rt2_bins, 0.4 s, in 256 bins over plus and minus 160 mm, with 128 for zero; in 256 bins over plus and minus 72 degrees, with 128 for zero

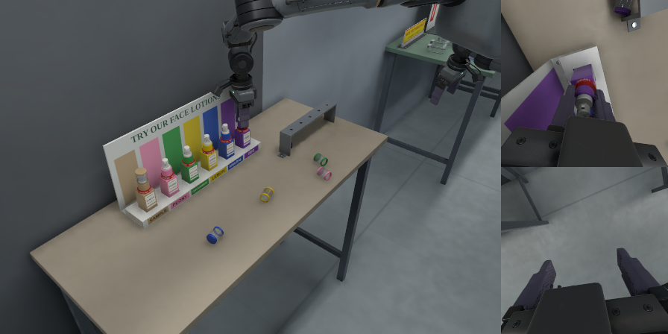R 299 -238 933, 19 -6 -98, 25 -96 11, 94. L 409 505 939, 0 0 -100, -100 2 0, 29. Base. Camera -647 919 1611, 73 -31 -60, -39 -92 0

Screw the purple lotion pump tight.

0 128 128 128 128 128 128 0 129 128 127 128 128 124 137 128 128 128
